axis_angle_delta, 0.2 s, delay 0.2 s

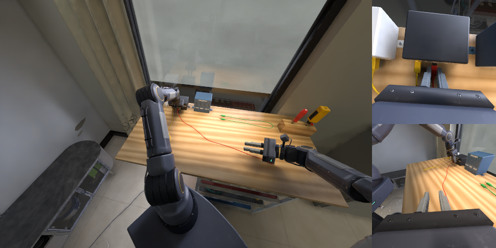R 489 92 149, -32 88 -35, 94 34 0, 24. L 510 664 34, 35 24 -91, 57 -82 0, 14. Base. Camera 27 59 703, 46 49 -74, 73 -69 0

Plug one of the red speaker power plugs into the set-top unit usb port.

right position: 0.0 0.0 0.0
left position: 1.0 0.7 0.0; rotation: 0.57 -0.82 0.08 0.3; gripper: 0.0
base: 0.0 0.0 0.0
